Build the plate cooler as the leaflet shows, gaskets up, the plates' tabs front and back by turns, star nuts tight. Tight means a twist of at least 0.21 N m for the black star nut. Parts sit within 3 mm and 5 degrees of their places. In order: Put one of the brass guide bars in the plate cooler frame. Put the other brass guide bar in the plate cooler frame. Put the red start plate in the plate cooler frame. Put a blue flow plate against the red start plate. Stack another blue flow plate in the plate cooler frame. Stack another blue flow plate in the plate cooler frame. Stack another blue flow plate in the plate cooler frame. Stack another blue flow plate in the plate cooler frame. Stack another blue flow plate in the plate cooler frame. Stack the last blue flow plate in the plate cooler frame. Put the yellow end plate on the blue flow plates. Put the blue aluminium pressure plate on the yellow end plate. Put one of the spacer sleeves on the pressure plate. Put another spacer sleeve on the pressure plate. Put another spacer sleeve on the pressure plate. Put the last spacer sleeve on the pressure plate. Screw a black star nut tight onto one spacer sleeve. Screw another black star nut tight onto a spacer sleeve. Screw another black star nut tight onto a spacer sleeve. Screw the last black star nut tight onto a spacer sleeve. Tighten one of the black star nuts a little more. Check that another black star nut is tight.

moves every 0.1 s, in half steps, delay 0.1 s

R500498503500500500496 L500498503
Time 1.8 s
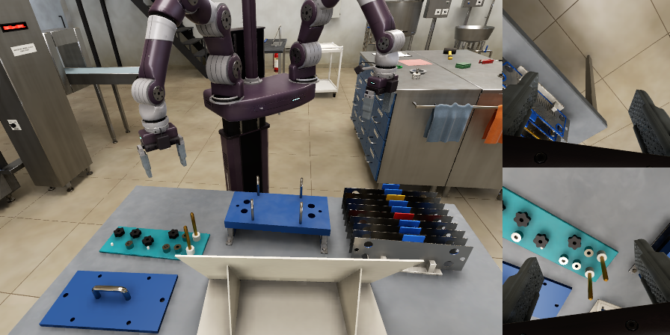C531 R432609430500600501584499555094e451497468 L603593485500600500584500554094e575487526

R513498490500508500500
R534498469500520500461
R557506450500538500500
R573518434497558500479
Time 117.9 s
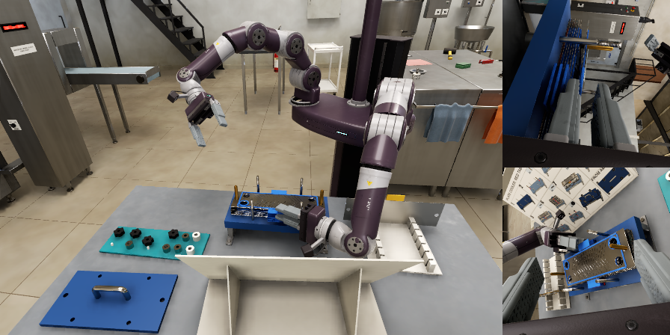C531 R466590445538554425428569513093e499530521 L512632408422507562502401513017e578575410

hold
hold
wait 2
L486490480501486501500
L475478460501472501500
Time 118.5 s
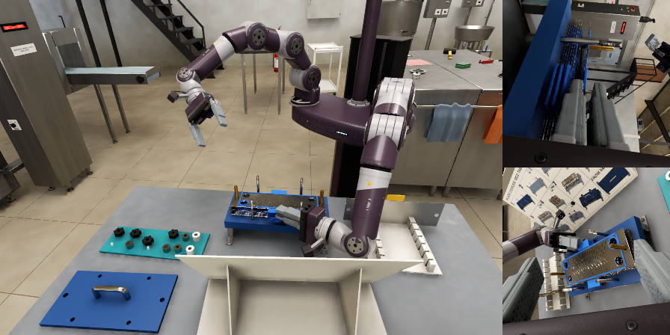C531 R466590445538554425428569513093e499530521 L512632408422507562502401514009e578575410

L481454452510460499500
L499434453520452495500
L513436456533446490500
L522450456541442491500
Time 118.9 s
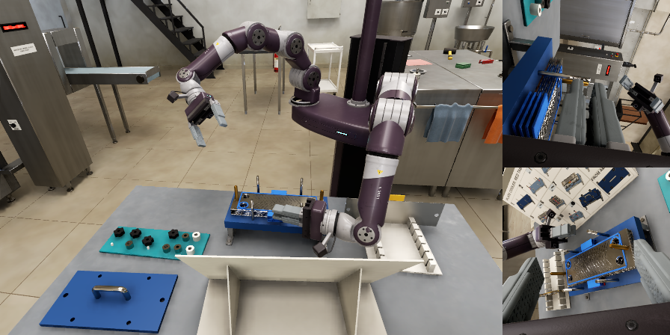C531 R466590445538554425428569513093e499530521 L509622397407504535497400504009e580565410

L523466458547440491500
L527476459548440492500
L530480462547440494500
L534482466547440494505
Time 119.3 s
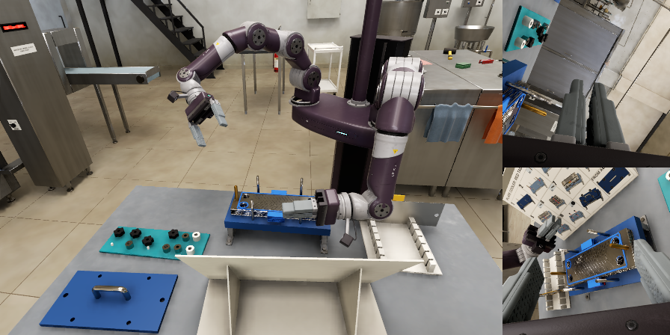C531 R466590445538554425428569513093e499530521 L514616389400505495497405469009e583550414

L537484472547438496500
L543486478544438499503
L550490482542436501500
L555492485541434502500
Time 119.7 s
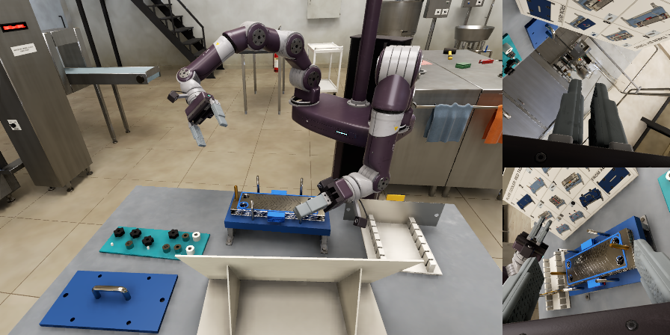C531 R466590445538554425428569513093e499530521 L523613383412516456515420442012e583539421

L561496491538432505500
L567498497535432508500
L571502504532430507500
L572502511530430510503
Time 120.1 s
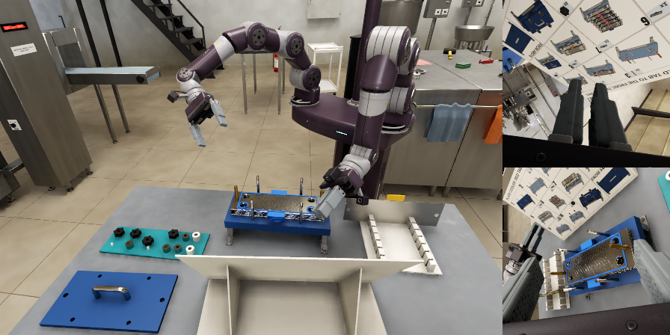C531 R466590445538554425428569513093e498530521 L534613381435528429543437436012e579529431

L573502518528428514500
L576504524525428517500
L576504529522426520500
L575506533520426523500
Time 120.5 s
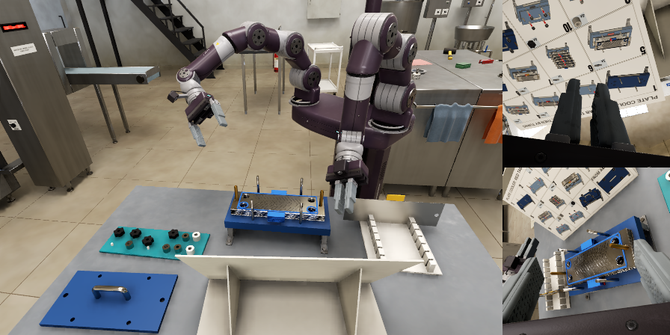C531 R466590445538554425428569513093e498530521 L552614385477542412580457459015e574523442

L573506538517428523500
L572508542514428526505
L569510545512428527500
L564512549512426527496
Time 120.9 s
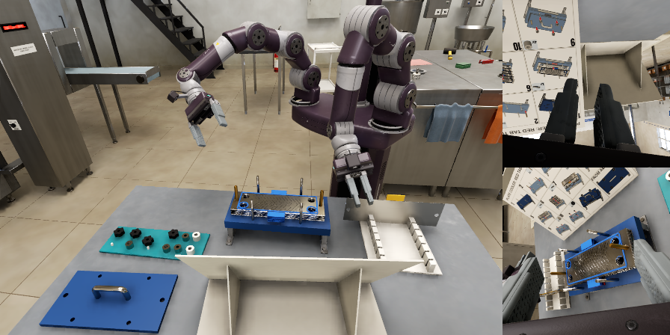C531 R466590445538554425428569513093e498530521 L567616393514552416597476501020e571519450

L560514550510426527500
L557516550508426526500
L556516552507426524500
L555516553507426524500
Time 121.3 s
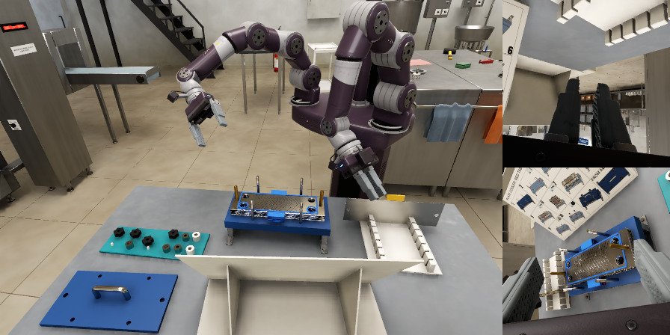C531 R466590445538554425428569513093e498530521 L579619402539562432590491543017e571517452

L549514553505426523500
L546514553504424521500
L542514551504426518500
L536514549504430516500
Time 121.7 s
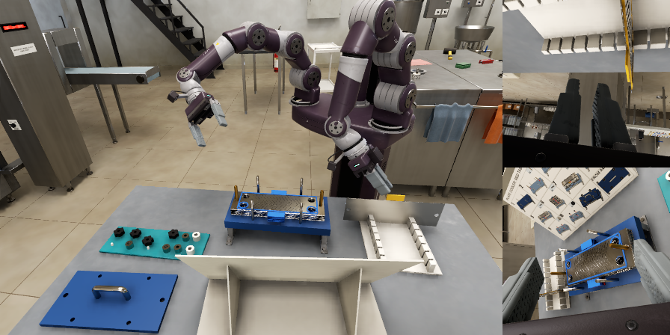C531 R466590445538554425428569513093e498530521 L591622415558573465550502586017e574515450

L526512536506442511500
L517512523507458507500
L507508510504478504500
hold
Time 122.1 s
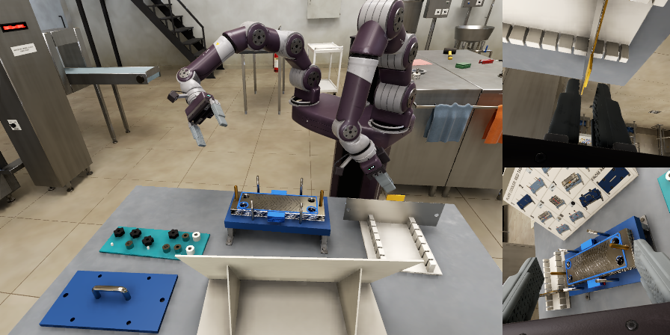C531 R466590445538554425428569513093e498530521 L595625422561579490516500599017e577515445

hold
hold
L510514499
L520532497
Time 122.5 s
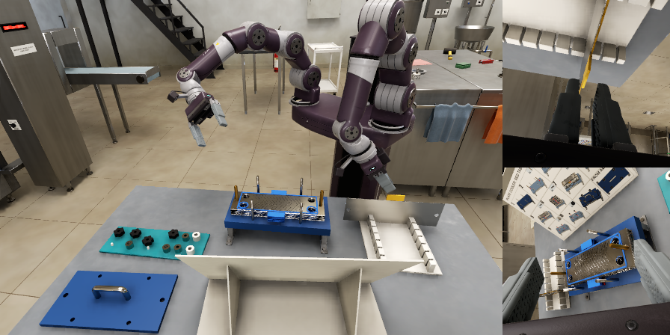C531 R466590445538554425428569513093e498530521 L595625421561579490515500599017e577515444

L523540497
L521536499
L514524500
L508510500501500501500
